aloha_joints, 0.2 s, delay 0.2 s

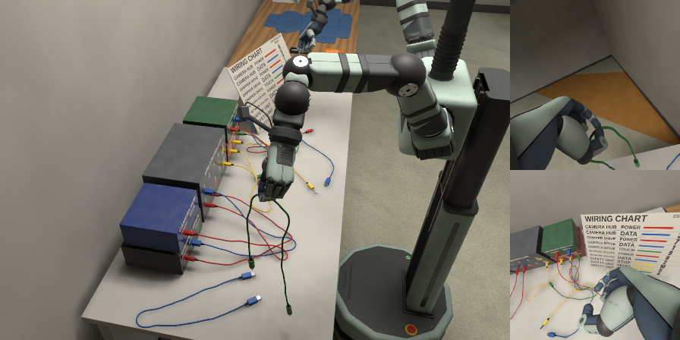R joints 161 25 -27 96 -35 -50 51, 479 -308 1156, -11 84 -53, 65 -34 -68, 15, tips 14 20 91, 14 59 91, 5 36 62, -8 34 56. L joints 158 25 -9 64 71 -29 26, 445 606 1270, 34 14 -93, 36 -93 -1, 0, tips 15 -30 91, 16 -43 92, 5 -37 56, -8 -35 50. Torso joints 762. Base. Camera 308 1211 1867, 18 -74 -65, -97 -23 -1
[2.761, 0.433, -0.157, 1.125, 1.246, -0.512, 0.458, 0.00, 0.015, -0.030, 0.091, 0.016, -0.043, 0.092, 0.005, -0.037, 0.056, -0.008, -0.035, 0.050, 2.814, 0.433, -0.465, 1.679, -0.617, -0.877, 0.895, 0.18, 0.014, 0.020, 0.091, 0.014, 0.059, 0.091, 0.005, 0.036, 0.062, -0.008, 0.034, 0.056, 0.762, 0.000, 0.000, 0.000]

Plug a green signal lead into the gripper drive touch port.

[2.761, 0.433, -0.157, 1.125, 1.246, -0.512, 0.457, 0.00, 0.015, -0.034, 0.090, 0.017, -0.039, 0.090, 0.005, -0.037, 0.056, -0.009, -0.035, 0.050, 2.814, 0.433, -0.465, 1.679, -0.617, -0.877, 0.895, 0.18, 0.014, 0.020, 0.090, 0.014, 0.059, 0.091, 0.005, 0.036, 0.062, -0.008, 0.034, 0.056, 0.762, 0.000, 0.000, 0.000]
